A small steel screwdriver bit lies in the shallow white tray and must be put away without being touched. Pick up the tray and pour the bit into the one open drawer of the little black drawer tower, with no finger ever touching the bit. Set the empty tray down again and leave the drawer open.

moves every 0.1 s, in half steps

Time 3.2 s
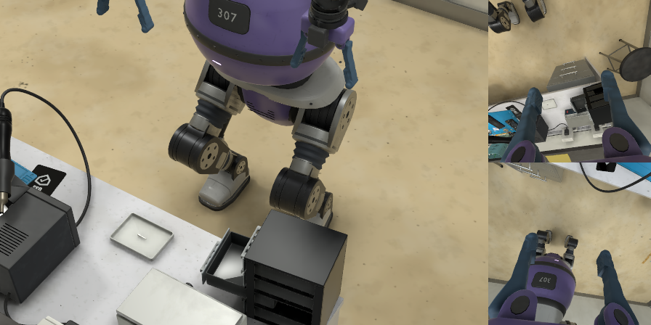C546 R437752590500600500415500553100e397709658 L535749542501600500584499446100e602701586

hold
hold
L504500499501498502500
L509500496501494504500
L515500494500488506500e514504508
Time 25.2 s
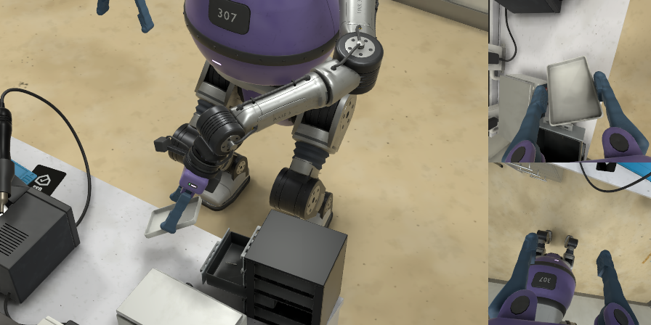C546 R437752590500600500415500553100e397709658 L461805504453587487512520597079e552756558

L452540533520502531500
L457542529518504532500
L464542524518504532500
L472542517519502529500
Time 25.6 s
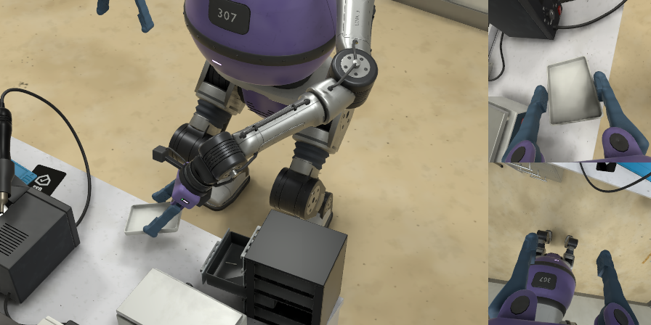C546 R437752590500600500415500553100e397709658 L451814511433574501510509599079e551768560

L483536511516502526500
L491532505512502521500
L496530501509502512500
L498530501
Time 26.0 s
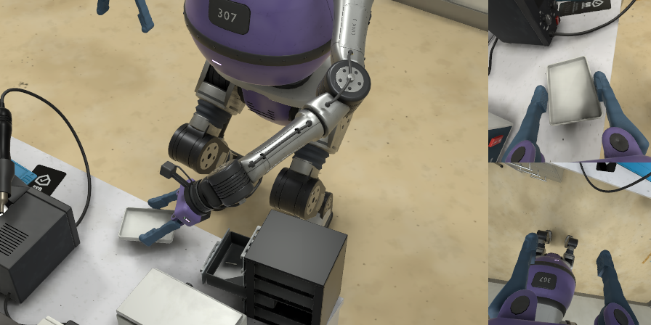C546 R437752590500600500415500553100e397709658 L449822512423563509511500599079e548777564

L498524501
L500522500
L502514499
L500508500
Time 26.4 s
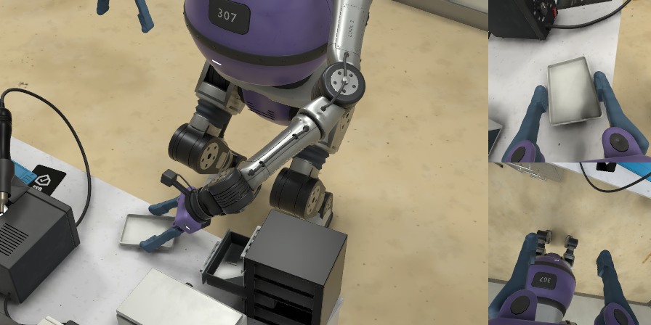C546 R437752590500600500415500553100e397709658 L449826512423563509511500599079e546778565

hold
hold
hold
L500502500500500500511
hold
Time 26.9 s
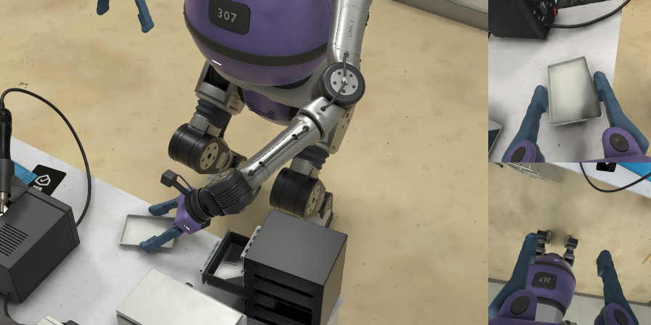C546 R437752590500600500415500553100e397709658 L449827512423563509511500599079e546779565

hold
hold
L502486499500500500510
L506466500
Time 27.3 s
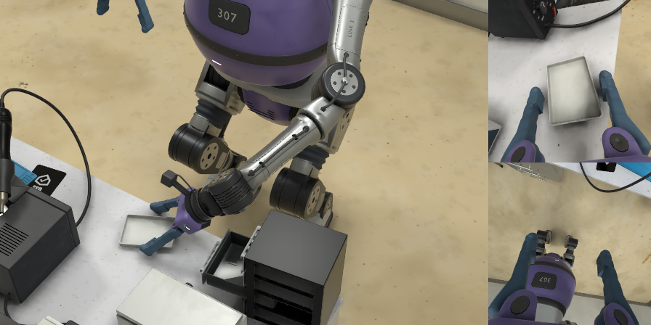C546 R437752590500600500415500553100e397709658 L449826512423563509511500599100e546778564

L519446499e537476486
L536430499e558468483
L548426514e578472486
L553434540e596478494
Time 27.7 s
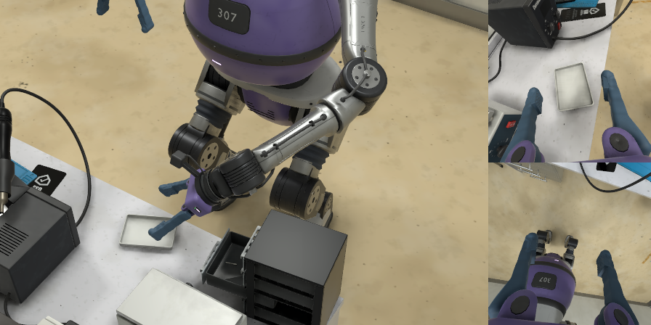C546 R437752590500600500415500553100e396709658 L456812513423563508511500599100e558773561

L548450555e590482501
L539462547e570484504
L524478530
L509490512
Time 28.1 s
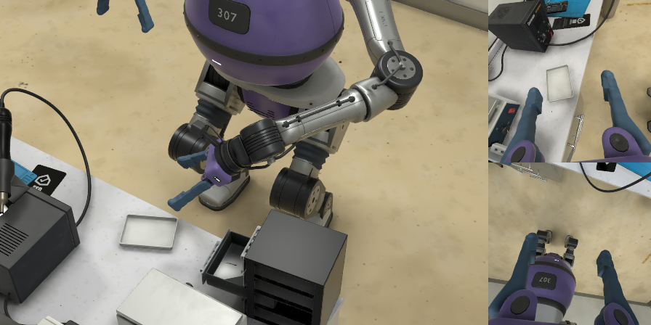C546 R437752590500600500415500553100e396709658 L464803523423563508511501599100e574769562

hold
hold
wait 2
L500502500
hold
